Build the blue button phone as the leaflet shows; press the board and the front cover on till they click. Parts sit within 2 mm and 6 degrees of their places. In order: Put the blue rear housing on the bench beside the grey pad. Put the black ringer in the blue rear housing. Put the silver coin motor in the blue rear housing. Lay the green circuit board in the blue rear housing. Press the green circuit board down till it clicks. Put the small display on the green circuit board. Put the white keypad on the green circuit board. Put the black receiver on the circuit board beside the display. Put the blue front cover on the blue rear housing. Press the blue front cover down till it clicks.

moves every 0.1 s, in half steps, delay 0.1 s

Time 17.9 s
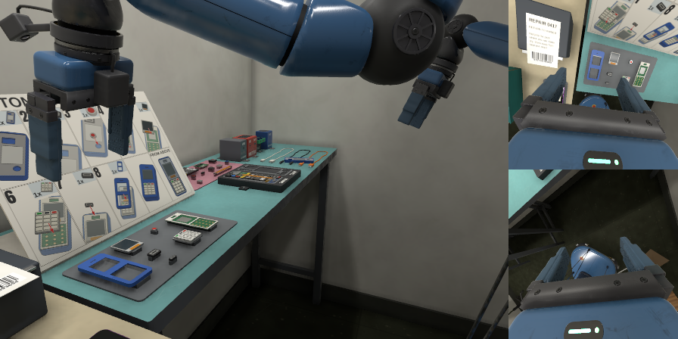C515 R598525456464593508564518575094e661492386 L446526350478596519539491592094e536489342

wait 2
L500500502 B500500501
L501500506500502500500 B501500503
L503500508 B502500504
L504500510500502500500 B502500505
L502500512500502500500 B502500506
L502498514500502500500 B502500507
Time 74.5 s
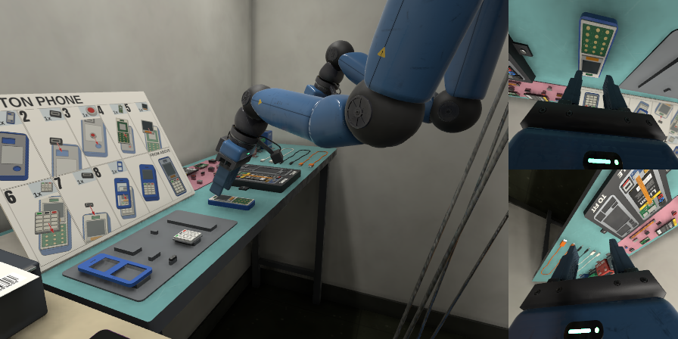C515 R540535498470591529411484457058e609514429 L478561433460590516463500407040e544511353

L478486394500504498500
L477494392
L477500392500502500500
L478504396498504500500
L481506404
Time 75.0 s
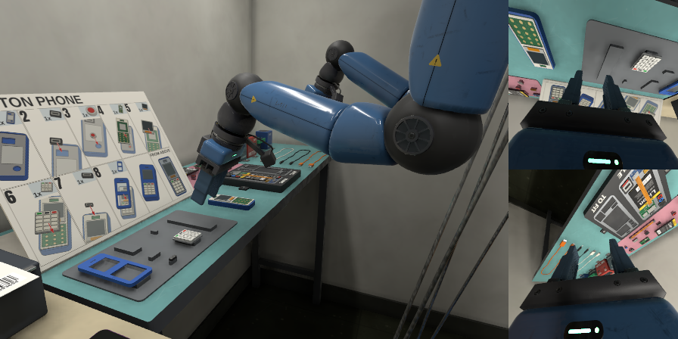C515 R540535497470591529411484457058e609514429 L472559404461591518460501408040e552514337

L484510420
L486514437500500500500
L492514461
L497512480498500500500
L499508492
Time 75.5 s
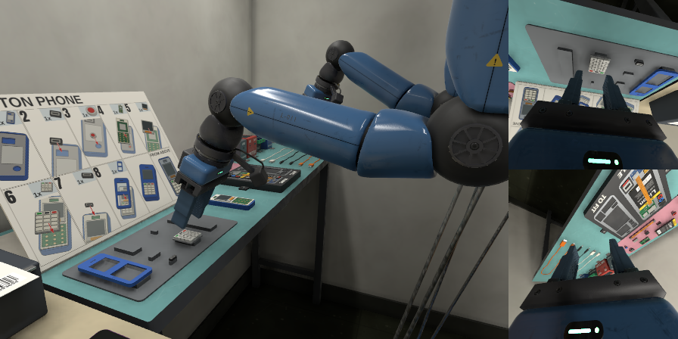C515 R540535497470591529411484457058e609514429 L469561387462591518459501409040e557514332

hold
L500500500500500500500
hold
hold
L494506503
L489512506
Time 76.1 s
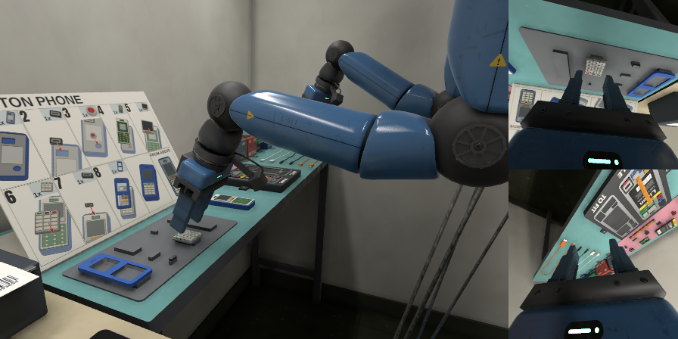C515 R540535497470591529411484457058e609514429 L468563387462591517459500409040e557514332

L491516505
L496518503
L498514500
L500506500
L500502500
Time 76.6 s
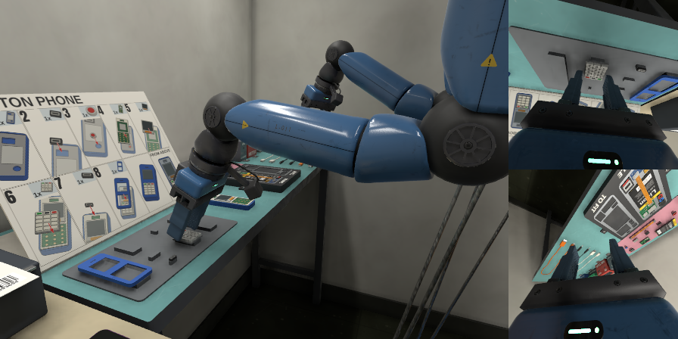C515 R540535497470591529411484457058e609514429 L467567387462591517459500409040e555514333

hold
L500500500
hold
L500500500500500500490
hold
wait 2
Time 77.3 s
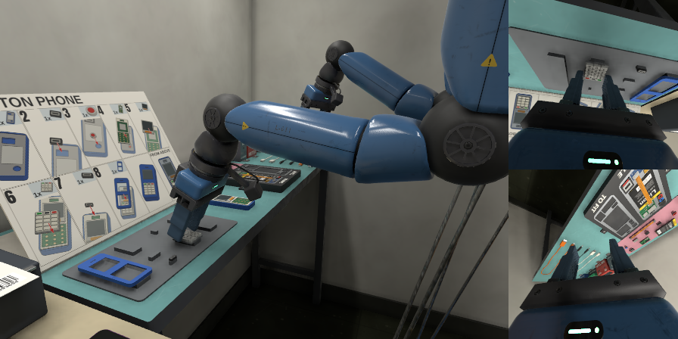C515 R540535497470591529411484457058e609514429 L467567387462591517459500409033e555514333

hold
hold
L502486502
L505472509
L520464535
L534464564
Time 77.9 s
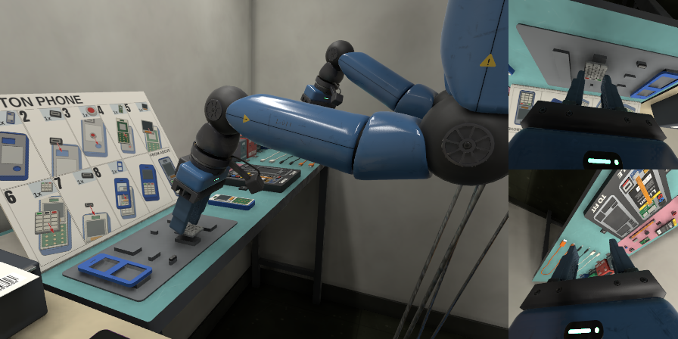C515 R540535497470591529411484457058e609514429 L468563389462591517459500409032e555514333

L545476584500498500500
L549488594500496500500
L549494596
L551498595500496498500
L551502591
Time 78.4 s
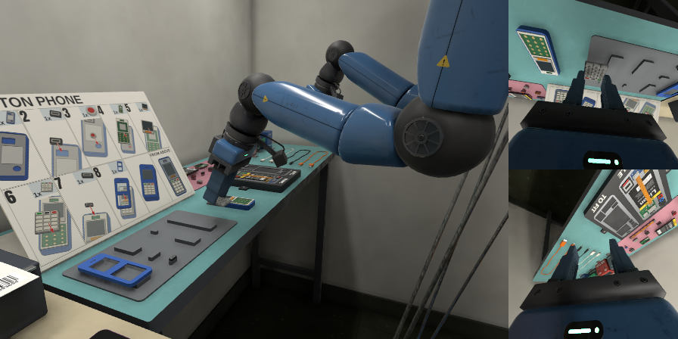C515 R540535497470591529411484457058e609514429 L480558413461591516461499408032e551514339

L546504586502498500500
L540508573
L531510556
L519512533
L509512517
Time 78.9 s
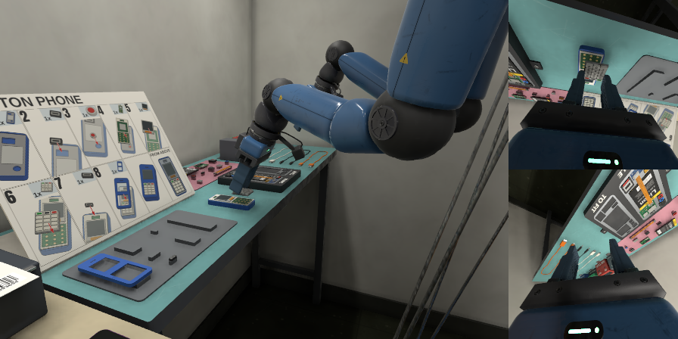C515 R540535497470591529411484457058e609514429 L491561433461591516463500407032e548512351

hold
L500500502
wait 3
L500500498500498500500
hold
hold
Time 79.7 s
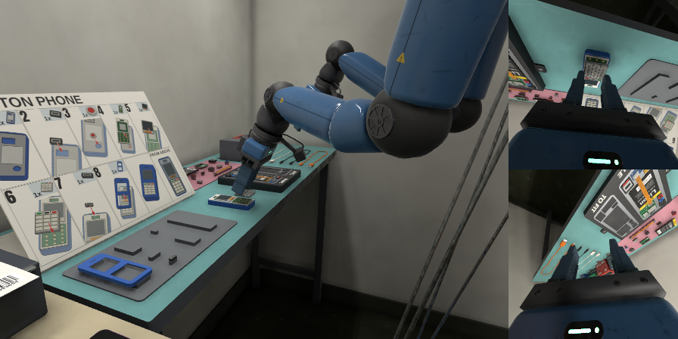C515 R540535497470591529411484457058e609514429 L492562434461591516463500407032e548511352

hold
L494506503
L488512504
L490516504
L496518501
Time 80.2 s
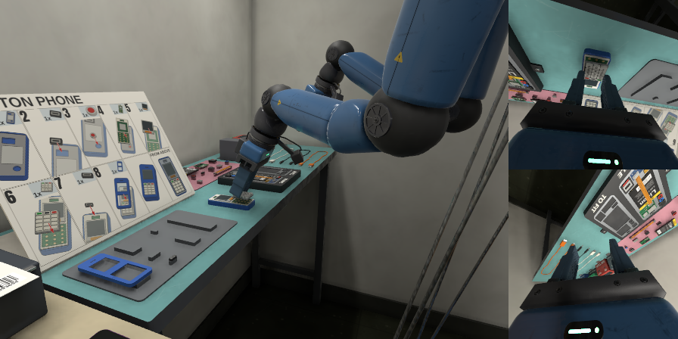C515 R540535497470591529411484457058e609514429 L490564434461591515463500407032e547511353

L498514500
L500508500
L500504500
hold
hold
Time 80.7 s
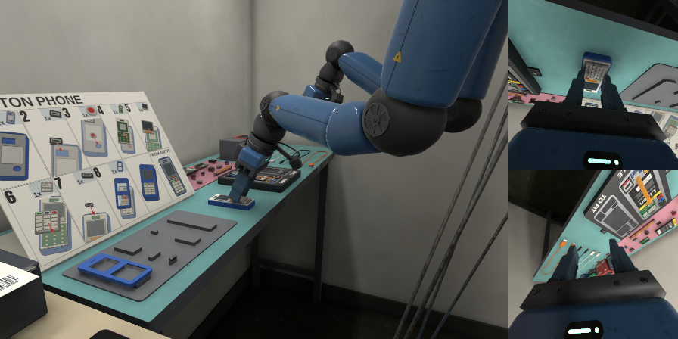C515 R540535497470591529411484457058e609514429 L490567435461591516463500407032e547511353

hold
hold
hold
hold
L500500500500500500505
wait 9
L499484496
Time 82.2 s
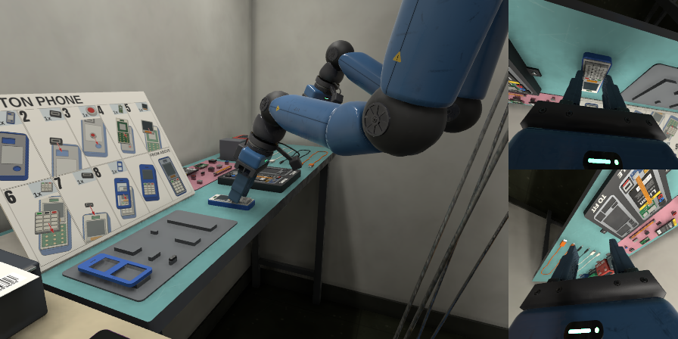C515 R540535497470591529411484457058e609514429 L490567435461591516463500407037e547511353

L496470484500500500497
L485466454
L474470421
L467478402500502500500
L461488393500502500493
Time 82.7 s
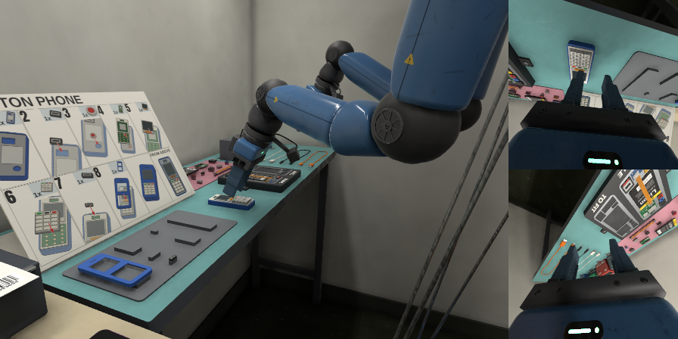C515 R540535498470591529411484457058e609514429 L486560425461591516463500407034e549513347

L461494391498502500500
L461498391498502502497
L461500391500502502500
L463502392500502500500
L463504394498502500500
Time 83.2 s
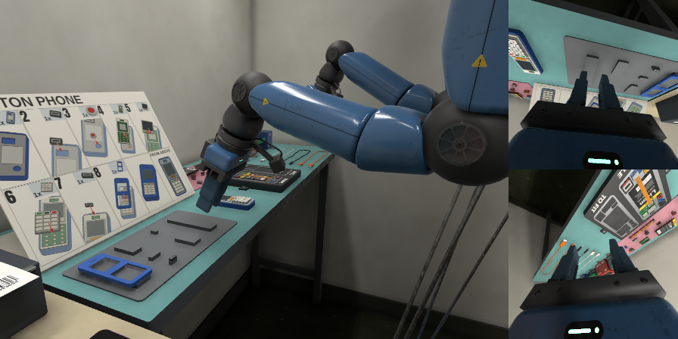C515 R540535497470591529411484457058e609514429 L476558395462591517461501408024e557514332

L464506400498502502500
L469510416
L475512433498500500497
L485514458
L493514479500500500500
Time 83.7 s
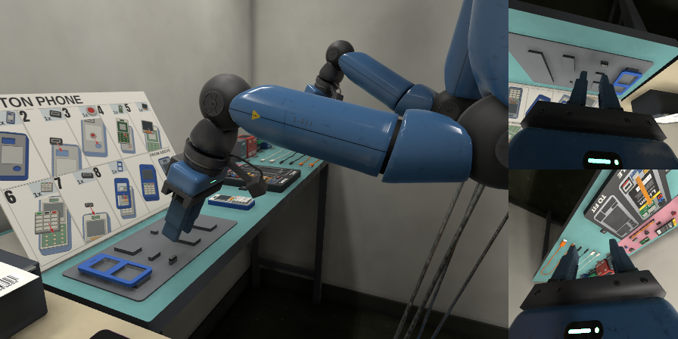C515 R540535497470591529411484457058e609514429 L467560371462591517459500409024e563514329

L497508492
hold
hold
hold
hold
L492506503
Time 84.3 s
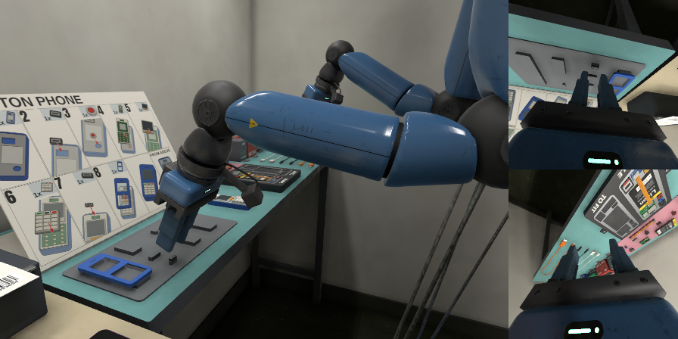C515 R540535497470591529411484457058e609514429 L466562368462591518459500409021e563514329

L488514504
L490520504
L496520501
L500516500
L502510500
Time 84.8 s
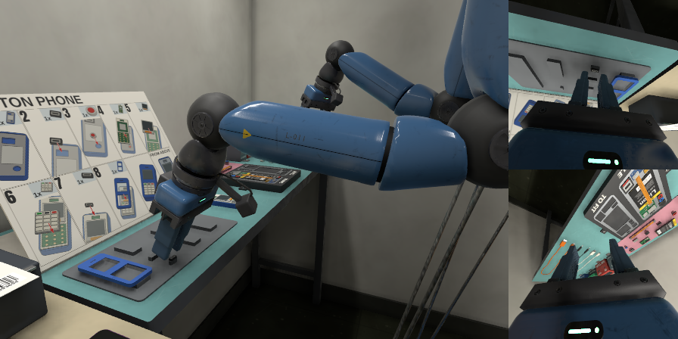C515 R540535497470591529411484457058e609514429 L464567369462591517459500409021e561514330

hold
L500500500
hold
hold
L500500500500500500490
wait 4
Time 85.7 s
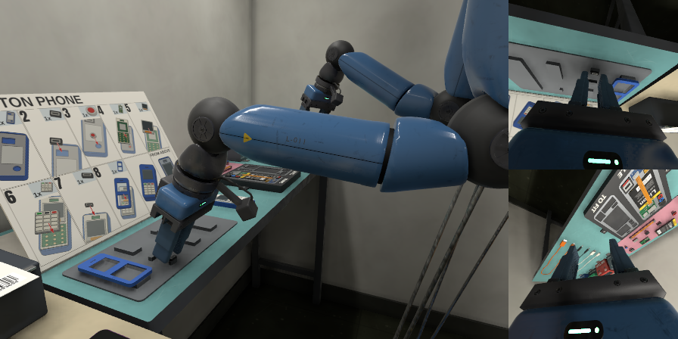C515 R540535497470591529411484457058e609514429 L464568369462591517459500409014e561514330

hold
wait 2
L500482502
L502466512
L507462547
L513466583
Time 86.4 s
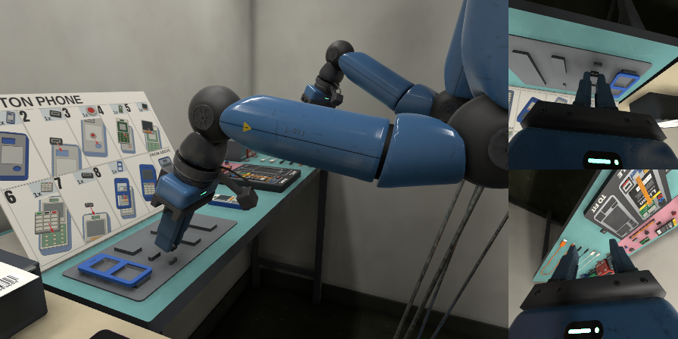C515 R540535497470591529411484457058e609514429 L464563371462591517459500409013e561514330

L514476605500498500500
L516486615
L516494619500498500500
L518498617
L518500617502498500500
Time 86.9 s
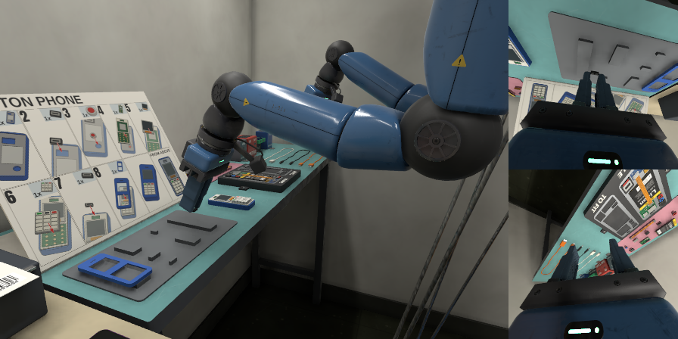C515 R540535497470591530411485457058e609514429 L469559401461591516461499408013e552514336

L518500617
L516500615
L515504609500498500500
L514508593
L511510573
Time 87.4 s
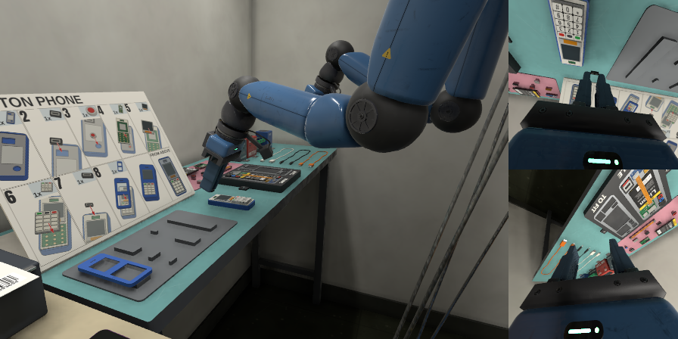C515 R540535497470591530411485457058e609514429 L474560434460591515463499407013e540509358

L507510545
L504510524
L501506508
L500502502
hold
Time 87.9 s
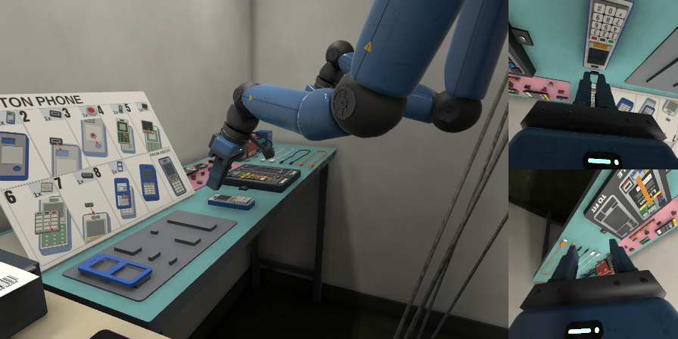C515 R540535497470591529411484457058e609514429 L475562441461591516463500407013e539507363

hold
hold
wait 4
L494506503
L488514504
L490518504
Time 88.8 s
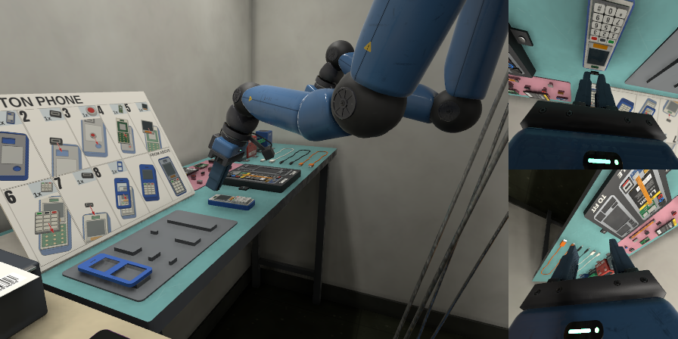C515 R540535497470591529411484457058e609514429 L474563441461591516463500407013e538506364

L496520503
L498514500
L500508500
hold
hold
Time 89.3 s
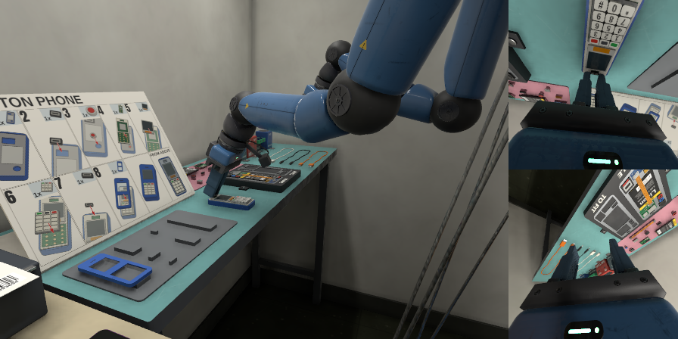C515 R540535497470591529411484457058e609514429 L473567442461591516463500407013e537506364

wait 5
L500500498500500500505
hold
L500500500
hold
hold
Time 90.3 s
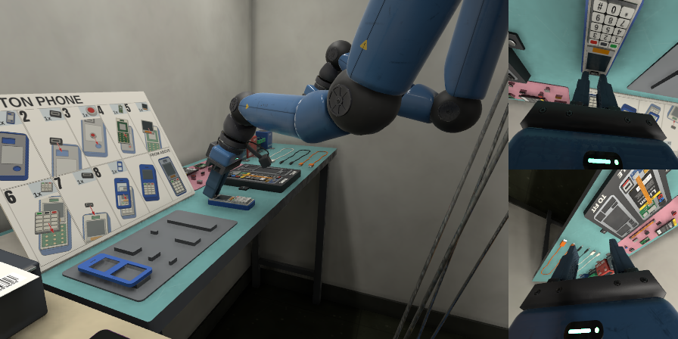C515 R540535497470591529411484457058e609514429 L473567442461591516463500407018e537506364

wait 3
L499484496
L496468486500500500507
L485462454
L473468417500502500513
L468478396
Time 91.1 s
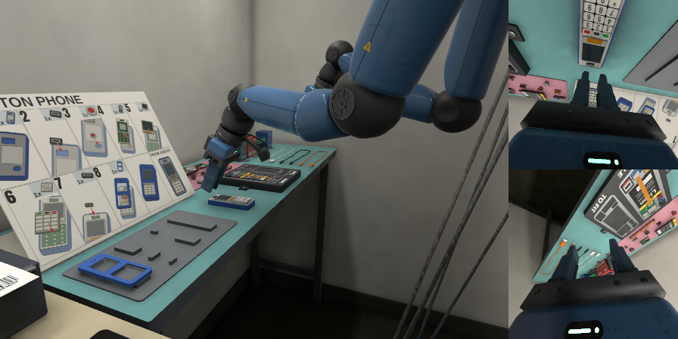C515 R540535498470591529411484457058e609514429 L470561435461591516462500407018e539509357

L465488388500502500520
L464496386
L464498386500502500507
L465500388
L464500386498500500507
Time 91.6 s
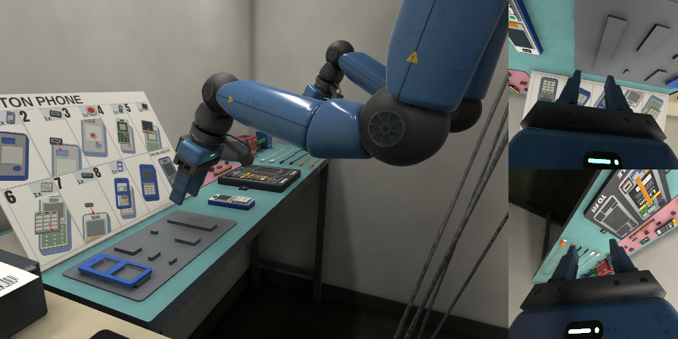C515 R540535497470591529411484457058e609514429 L461558404462591518460501408045e545513341

L462500386498502500500
L464502386498502500503
L465504390
L466504396
L472508411500500500500
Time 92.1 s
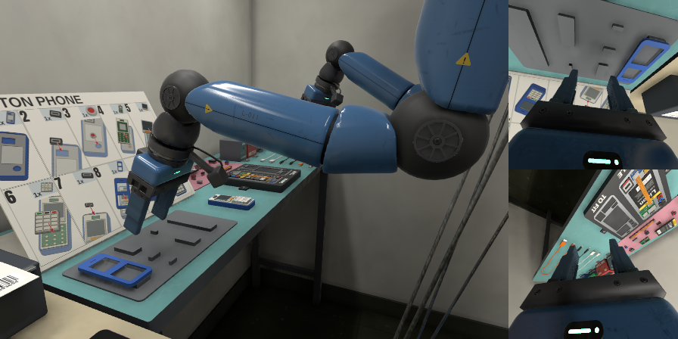C515 R540535497470591529411484457058e609514429 L452559376462591517459500409055e548514335

L479514430
L485514456
L490512475
L496508490
L500502498
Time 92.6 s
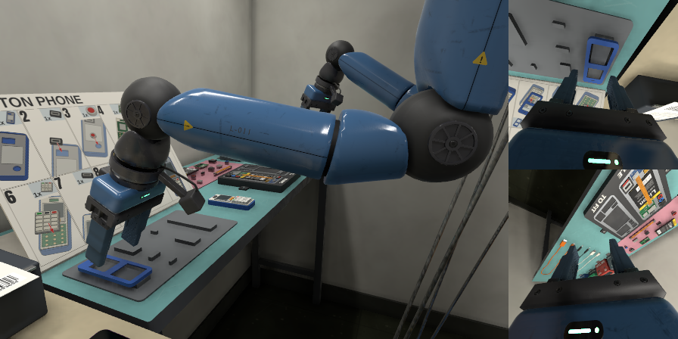C515 R540535497470591529411484457058e609514429 L446562359462591518459501409055e547514333

hold
hold
hold
L494506503
L489514506
L490518504
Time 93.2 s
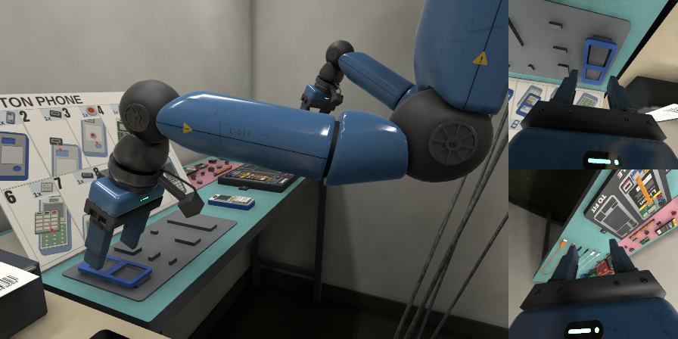C515 R540535497470591529411484457058e609514429 L446563359462591517459500409055e547514334

L496520501
L500516500
L500508500
hold
L500500500
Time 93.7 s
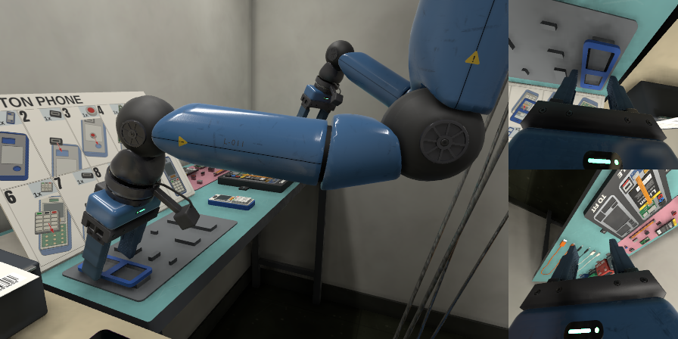C515 R540535497470591529411484457058e609514429 L444567360462591517459500409055e545514334

hold
hold
L500500500500500500489
hold
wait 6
L502484502
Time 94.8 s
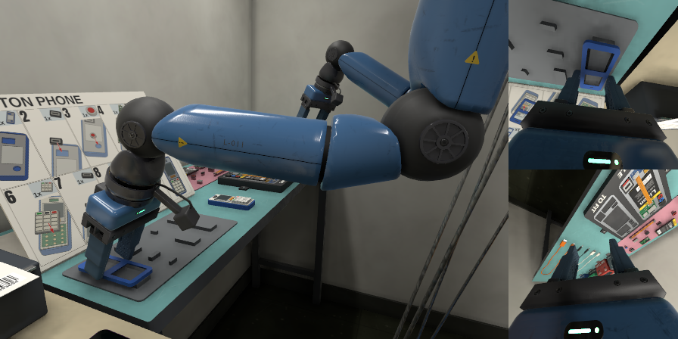C515 R540535497470591529411484457058e609514429 L444567360462591517459500409047e545513334

L508468511
L525462543
L540466575
L551476593
L556486601500498500500
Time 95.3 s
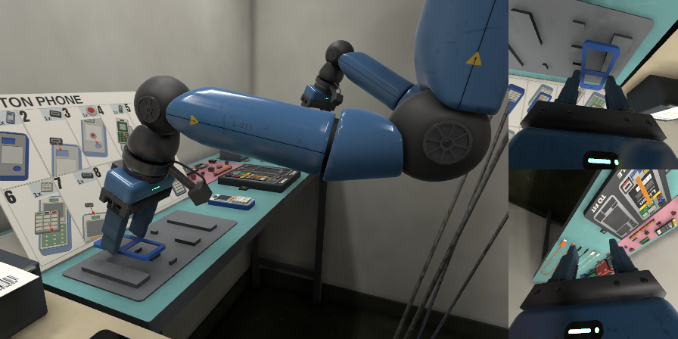C515 R540535497470591530411485457058e609514429 L449560369462591517459500409047e548514335

L559494604
L557498605500498500500
L557500605
L557500605502498500500
L556502601
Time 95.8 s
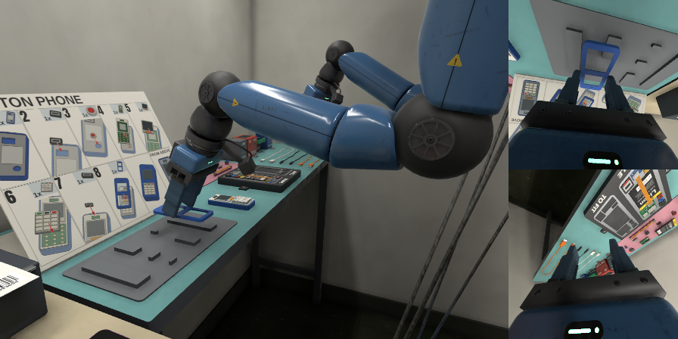C515 R540535497470591530411485457058e609514429 L467558400461591516461499408047e549514339

L553502597
L545504582500500498500
L537506567
L525508545
L514508524
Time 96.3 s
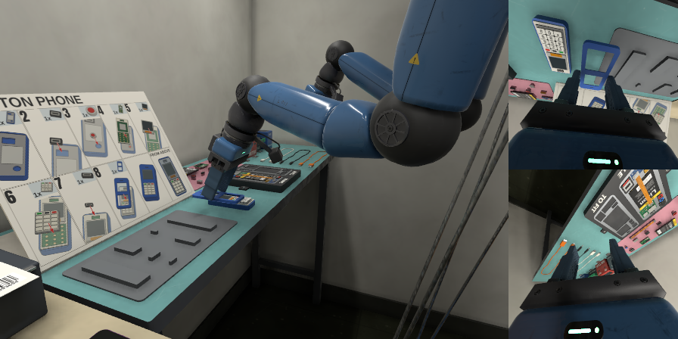C515 R540535497470591529411484457058e609514429 L479560423461591515462500408047e546512348

L505504509
hold
hold
hold
hold
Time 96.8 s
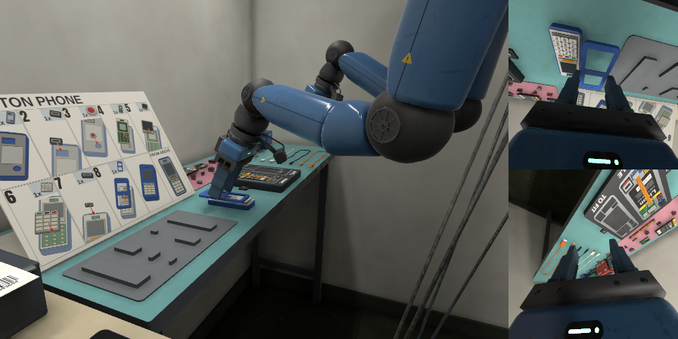C515 R540535497470591529411484457058e609514429 L480561425462591516462500408047e546512348

hold
L500500500500498500500
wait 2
L504500514
L507500529
L510502541
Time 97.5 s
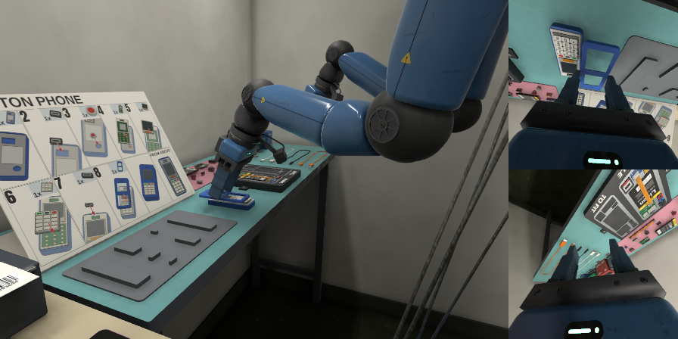C515 R540535497470591530411484457058e609514429 L481561427461591515462500407047e545512351

L511506547500498500500
L511510543
L507514533
L505518517
L503520504
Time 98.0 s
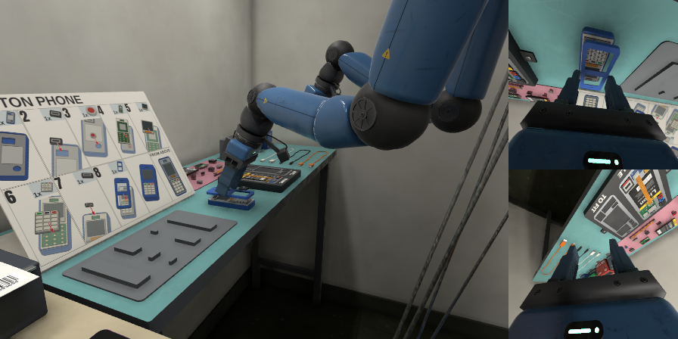C515 R540535497470591529411484457058e609514429 L483564437461591515463500407047e543509358

L500516500
L500510500
hold
hold
hold
hold
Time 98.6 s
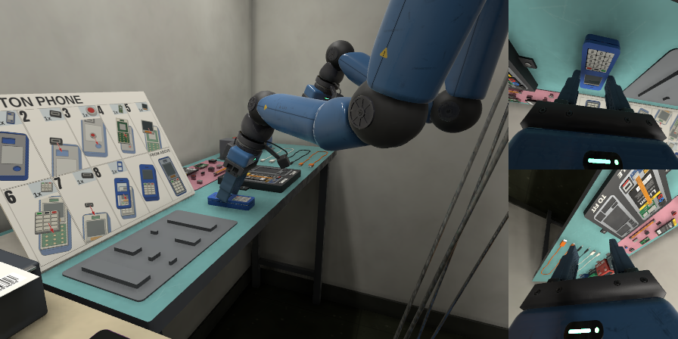C515 R540535497470591529411484457058e609514429 L483567437461591515463500407047e543509358

hold
hold
hold
L500500500500498500505
hold
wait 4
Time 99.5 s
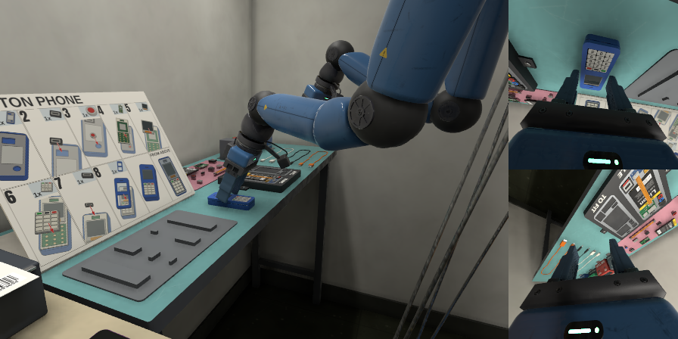C515 R540535497470591529411484457058e609514429 L483567437461591515464500407052e543509358

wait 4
L500492498
L500486498
L500490500
hold
hold
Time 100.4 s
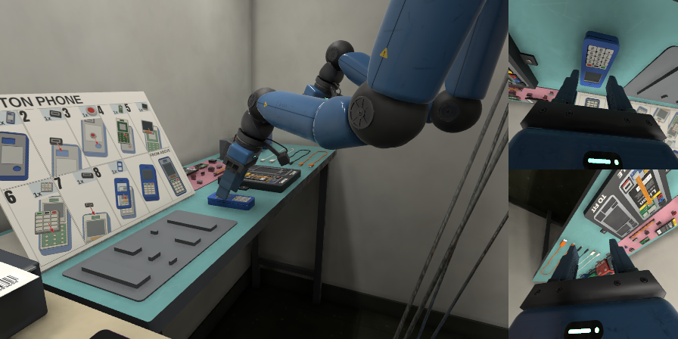C515 R540535497470591529411484457058e609514429 L483565437461591515464500407052e543509358

L502498500500502500472
hold
L500500500500500500500
hold
hold
hold
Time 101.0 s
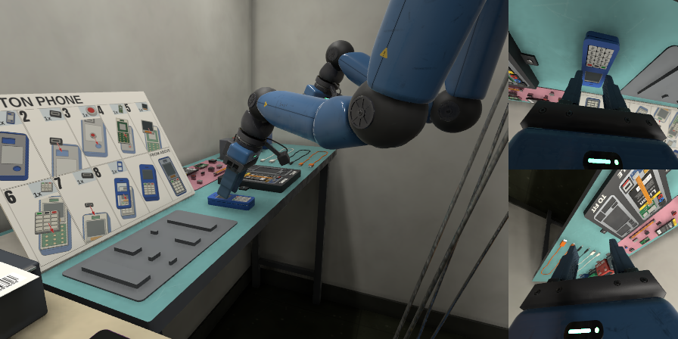C515 R540535497470591529411484457058e609514429 L483565437461591515464500407032e543509358

hold
L500504500
L500508500
L500510500
L500510500
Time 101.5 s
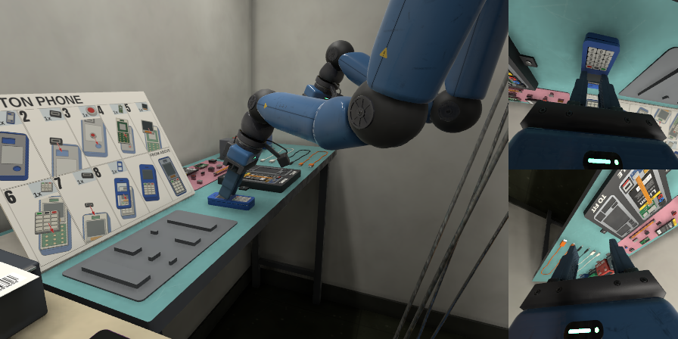C515 R540535497470591529411484457058e609514429 L483566437461591515464500407024e543509358

L500514498
L500518498
L500522498
L500524498
hold
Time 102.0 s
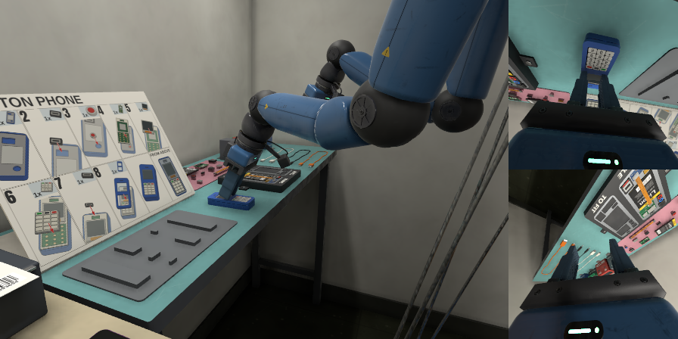C515 R540535497470591530411484457058e609514428 L483566438460590516464500407024e543509358

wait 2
L500528498
L500532498
L500534498
L500536498
hold
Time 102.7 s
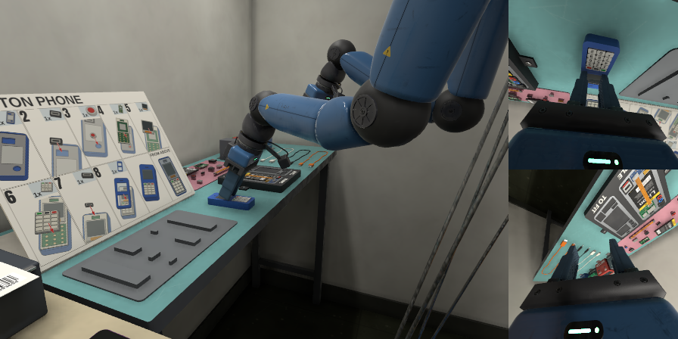C515 R540534497469590530411484457058e609514428 L483566437460590516464500407024e543509358

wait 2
L500526498
L500518498
L500508498
L500498500500500498506
L500482500
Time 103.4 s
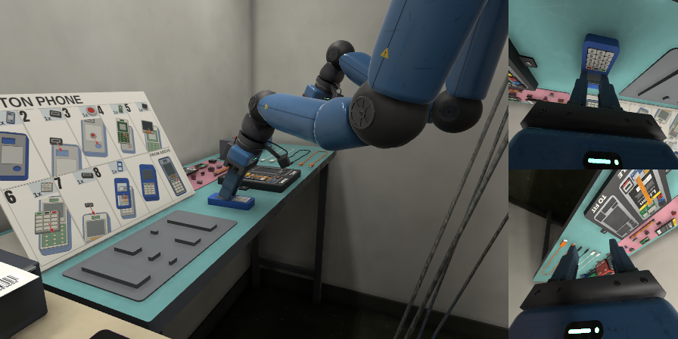C515 R540535497470591529411484457058e609514429 L483566437461591515464500407024e543509358

L503460495500500500540
L511430482500500500540
L522410470500500500540
L526416462500500500540
L528434459500500500530
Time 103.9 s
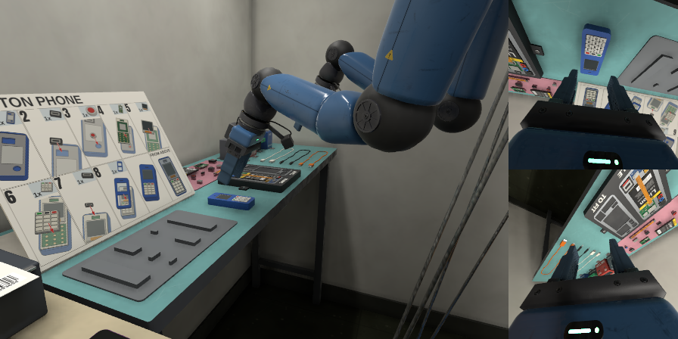C515 R540535497470591529411484457058e609514429 L486552434461591515463500407064e545510355

L521458468
L513476480
L507488491
hold
hold
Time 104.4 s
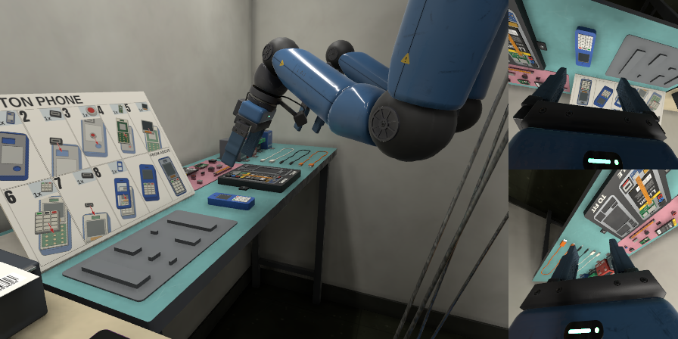C515 R540535497470591529411484457058e609514429 L490541427461591516463500407094e548512350

hold
hold
L500500500
hold
hold
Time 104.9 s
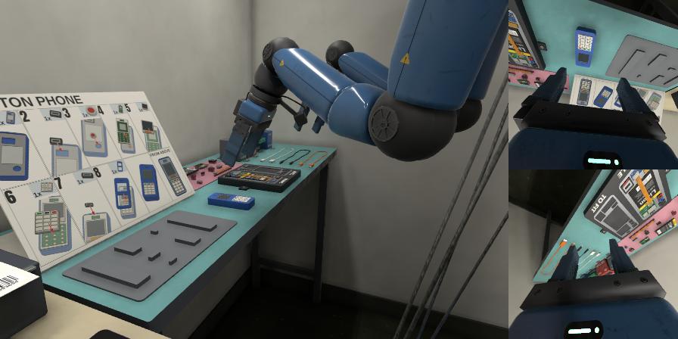C515 R540535497470591529411484457058e609514429 L490541427461591515463500407094e548512350

hold
hold
hold
hold
hold
